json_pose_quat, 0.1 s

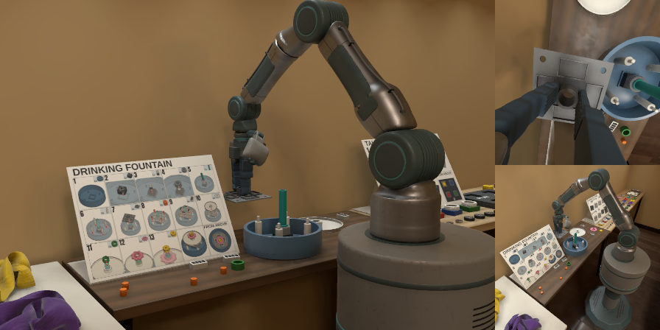R 602 -36 151, 1 0 -100, -97 26 -1, 33. Base. Camera -618 1073 470, 73 -67 -14, -68 -74 -1
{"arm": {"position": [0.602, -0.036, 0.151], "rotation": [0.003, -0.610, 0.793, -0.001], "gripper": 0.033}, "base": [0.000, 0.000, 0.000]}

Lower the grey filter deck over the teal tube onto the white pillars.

{"arm": {"position": [0.569, -0.036, 0.189], "rotation": [0.000, -0.610, 0.793, 0.001], "gripper": 0.000}}
